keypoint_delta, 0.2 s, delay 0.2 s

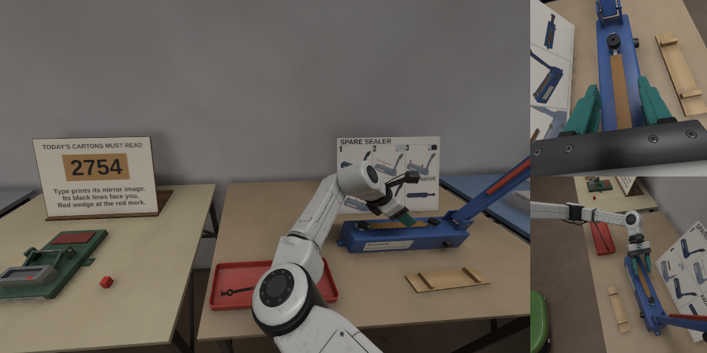R 412 386 384, 79 62 5, 6 0 -100, 50. Base. Camera 515, 0 54 84, 100 0 0

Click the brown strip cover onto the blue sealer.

R476426485501499500501499500
